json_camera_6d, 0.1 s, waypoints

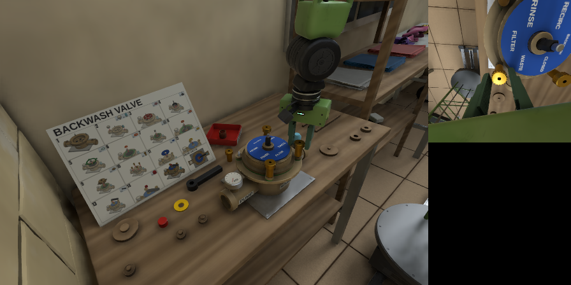R 236 9 626, 10 81 57, -82 -26 51, 34. Base. Camera 529, -11 -81 -57
{"arm": {"position": [0.236, 0.009, 0.626], "rotation": [-0.566, 0.522, -0.638, -0.817, -0.258, 0.515], "gripper": 0.034}, "base": [0.000, 0.000, 0.000]}

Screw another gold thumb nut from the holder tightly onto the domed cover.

{"arm": {"position": [0.237, 0.010, 0.626], "rotation": [0.212, 0.544, -0.812, -0.972, 0.206, -0.115], "gripper": 0.033}, "base": [0.000, 0.000, 0.000]}
